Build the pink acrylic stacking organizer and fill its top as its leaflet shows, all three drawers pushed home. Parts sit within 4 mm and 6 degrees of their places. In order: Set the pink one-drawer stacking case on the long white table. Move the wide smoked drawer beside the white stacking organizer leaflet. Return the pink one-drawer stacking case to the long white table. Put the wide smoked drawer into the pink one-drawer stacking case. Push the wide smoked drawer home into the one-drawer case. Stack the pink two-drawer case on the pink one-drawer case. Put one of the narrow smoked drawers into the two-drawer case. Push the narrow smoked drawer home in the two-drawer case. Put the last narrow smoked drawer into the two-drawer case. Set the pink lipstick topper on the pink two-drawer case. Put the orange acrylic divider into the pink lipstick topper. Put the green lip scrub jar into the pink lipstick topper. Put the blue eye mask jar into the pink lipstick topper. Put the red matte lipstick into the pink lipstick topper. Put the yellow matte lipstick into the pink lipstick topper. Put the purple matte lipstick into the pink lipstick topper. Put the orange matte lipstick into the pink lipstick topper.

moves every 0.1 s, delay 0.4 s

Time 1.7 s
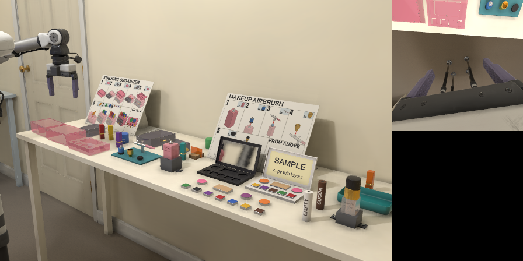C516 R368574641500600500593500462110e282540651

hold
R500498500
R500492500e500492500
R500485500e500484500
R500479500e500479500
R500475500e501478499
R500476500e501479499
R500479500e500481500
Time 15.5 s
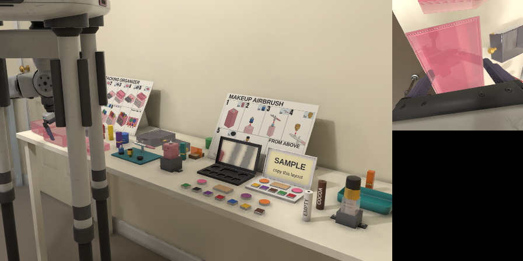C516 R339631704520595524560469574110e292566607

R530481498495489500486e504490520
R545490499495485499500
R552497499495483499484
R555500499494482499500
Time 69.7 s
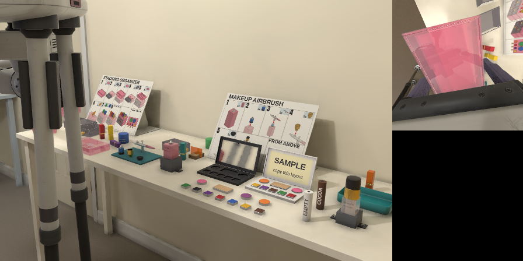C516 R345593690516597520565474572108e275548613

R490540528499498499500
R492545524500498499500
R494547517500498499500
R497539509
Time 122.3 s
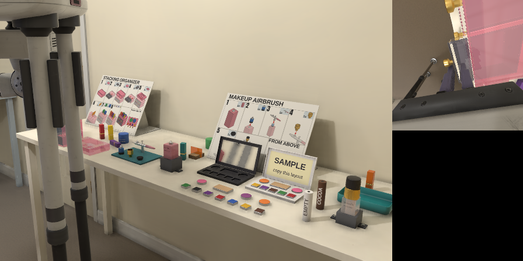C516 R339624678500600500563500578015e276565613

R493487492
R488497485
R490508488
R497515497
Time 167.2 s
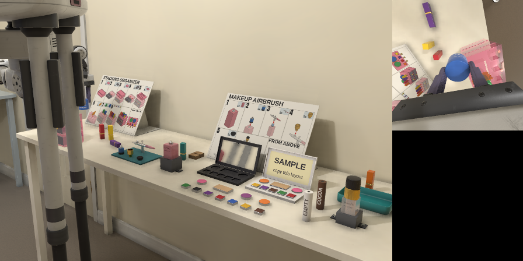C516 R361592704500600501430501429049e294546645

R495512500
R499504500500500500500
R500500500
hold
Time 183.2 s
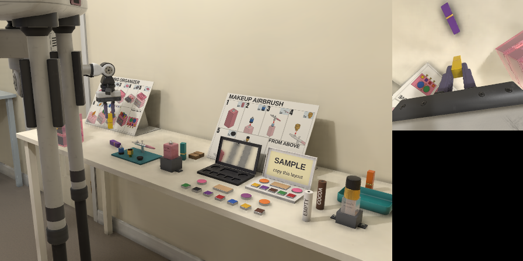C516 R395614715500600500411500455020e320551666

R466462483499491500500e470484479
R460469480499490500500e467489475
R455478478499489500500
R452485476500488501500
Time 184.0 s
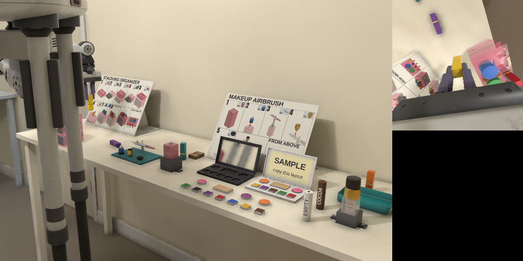C516 R370588702500600501423500437020e298538648

R469509484499492500500
R485517492500496500500
R495514498
hold
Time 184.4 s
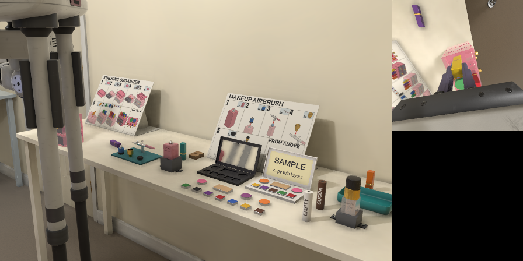C516 R349586691500600500436500423020e284537630

hold
hold
R501502500
R502505499499499500500
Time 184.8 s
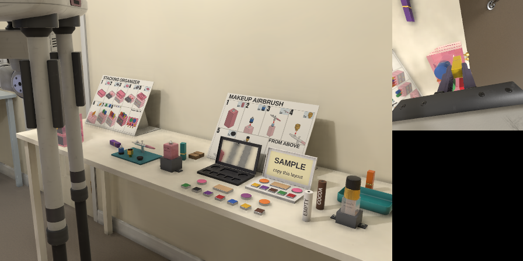C516 R345591689500600500438500421020e281540626

R502507499
R501508500
R500509500e500507501
R500511500e499509500
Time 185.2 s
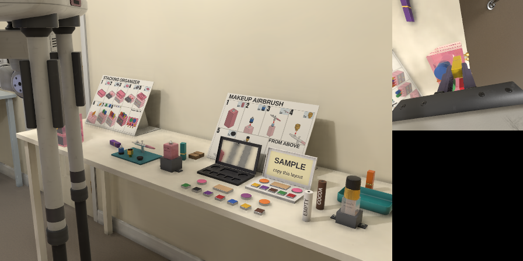C516 R346591689500600500438500421020e281540626

R500512500e499509500
R500511500
R500507500
hold
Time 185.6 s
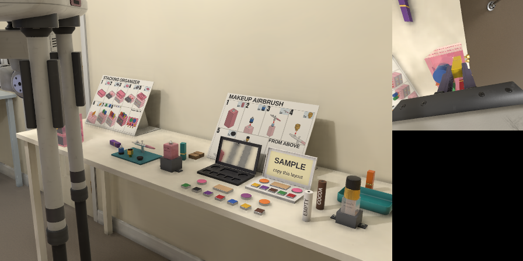C516 R346595689500600499439499421020e281542627

hold
R500500500500500500513
hold
hold
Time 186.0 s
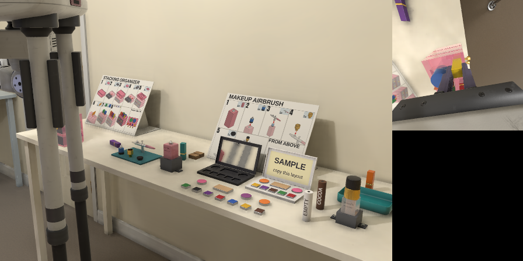C516 R346599689500600499439499421020e281545627

hold
hold
hold
hold
hold
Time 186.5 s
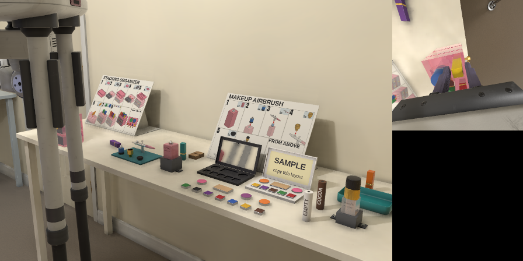C516 R346599689500600499439499421033e281545627

R500488500
R500476500
R503471501
R508475502497501498500
R522494506492503493500
R536515509488505489500
R543526511486505488500
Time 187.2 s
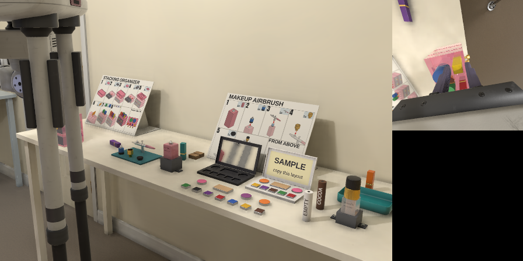C516 R346592689500600499439499421033e282540627

R544526511486505487500
R543525510486505486500e526535531
R543525510487505486500
R544525511487505486500
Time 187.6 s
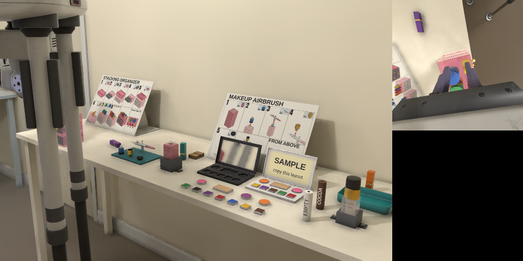C516 R358592692511598486435497424033e288546639

R543526511487504485500
R540528511489504486500
R535532510491503488500
R527537507493502491500
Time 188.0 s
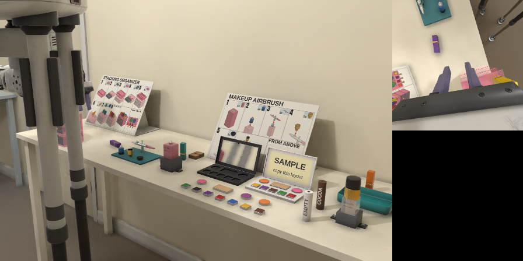C516 R377603697529589465428496430033e301560652

R518539505495501493500
R509533503497501496500e514523502
R503524501
R501513500
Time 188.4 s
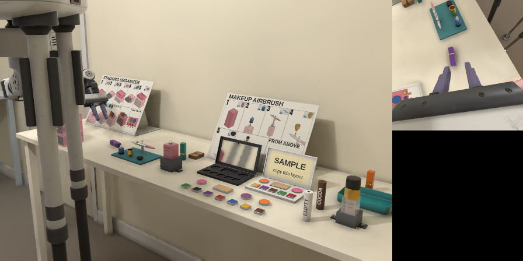C516 R393617701542575449424499435033e315573659

hold
hold
hold
R504506495
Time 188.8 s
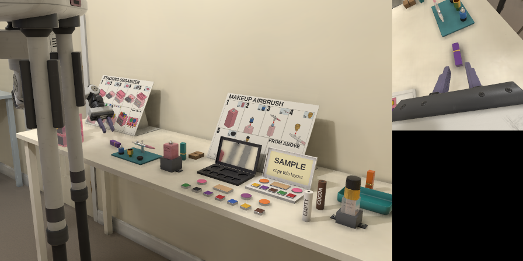C516 R397629702545571446423500436033e319580660

R508513489501499500500
R509515487
R507513489
R507516489
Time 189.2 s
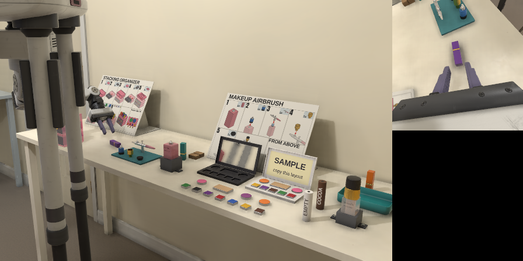C516 R397631701545571446423500436033e319580660

R508520489
R500503502499500500500
hold
hold
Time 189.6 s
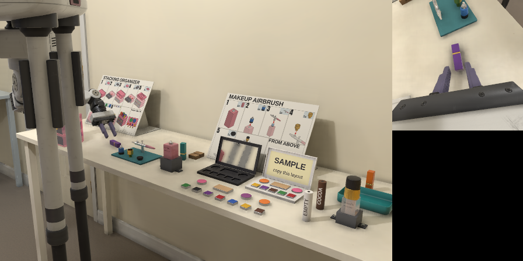C516 R400634698546572448424502435033e318582658

hold
hold
R500501501500500500500
Re499494502
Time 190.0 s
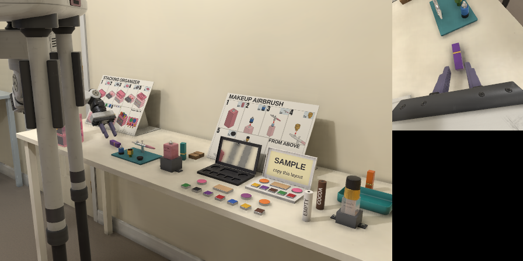C516 R400633698546572448424502435033e318582658

Re498490503
hold
hold
hold
hold
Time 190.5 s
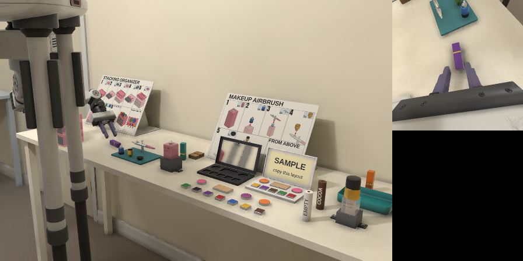C516 R400634699546572448424502435033e317580659

R500501500
R499499501
R496495504499501500500
R494492507498501500500
R493492508
R494494506499501500500
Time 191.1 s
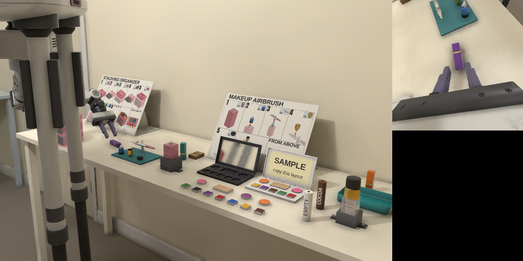C516 R400633699546572448424502435033e317580659

R497497503
hold
hold
R503507495500499501500
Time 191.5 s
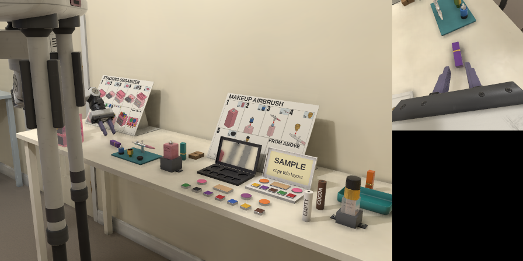C516 R397630702546571446423501436033e318577660

R507514489
R509515488
R508513490
R507512491
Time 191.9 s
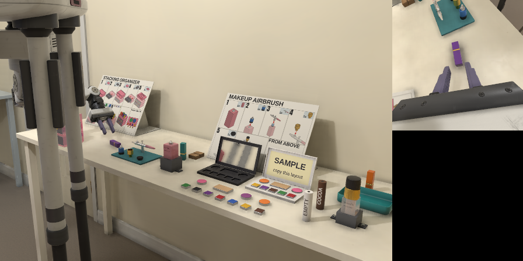C516 R397630702545571446423500436033e318578660

R507513490
R507512492
R507513490499500500500
R505513491
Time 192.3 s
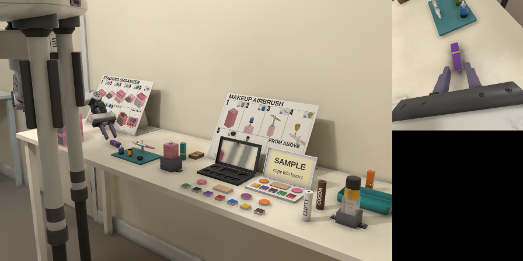C516 R400635697545571447424500435033e318581659

R499502502499500500500
hold
hold
hold
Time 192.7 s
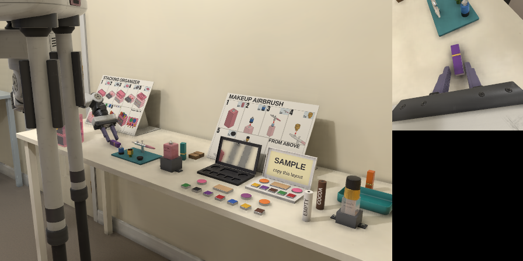C516 R402637695545572448424501435033e318582659

hold
R500501501500500500500
R501501500e499492503
Re499486505
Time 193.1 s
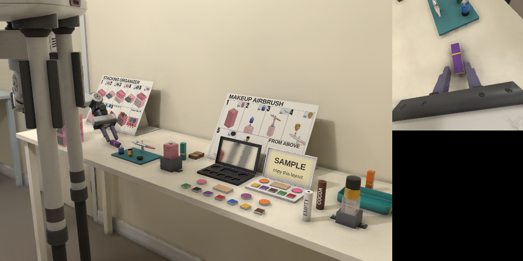C516 R402637696546572448424501435033e318581659

Re499484505
hold
hold
hold
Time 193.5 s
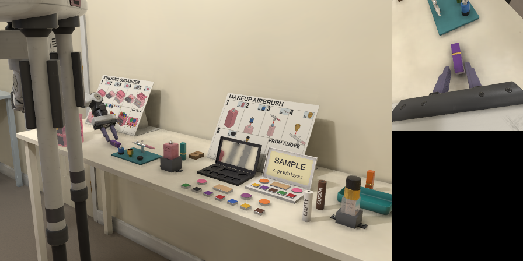C516 R402638696546572448424501435033e318578660

hold
R495494504499500500500
R489488508498501500500
R489487510
